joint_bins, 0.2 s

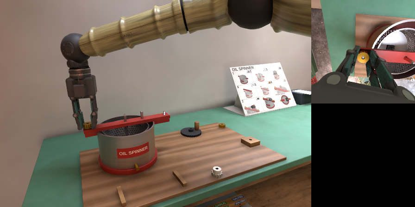R joints 109 11 60 61 120 78 68, 939 -3 182, 0 0 -100, -44 -90 0, 29. Torso joints 595. Camera 300 163 410, 79 -54 -28, -58 -82 -5

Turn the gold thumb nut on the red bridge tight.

134 124 114 128 141 122 202 47 128
